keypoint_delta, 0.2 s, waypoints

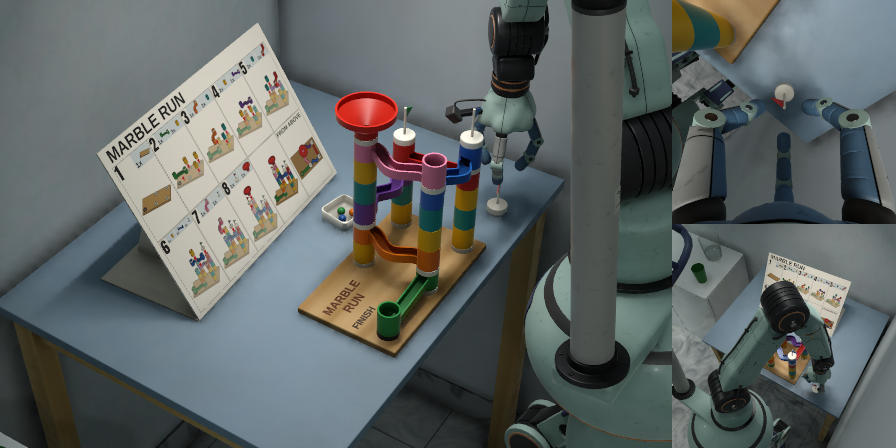R 263 1101 1443, 0 100 -1, 30 1 96, 47, tips 0 -32 146, 27 16 147, -27 15 147. Base. Camera 1202, -1 65 76, 100 1 0

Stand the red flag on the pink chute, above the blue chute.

R500514499498501498501500507t500500500i501501500m499501500 B500500500
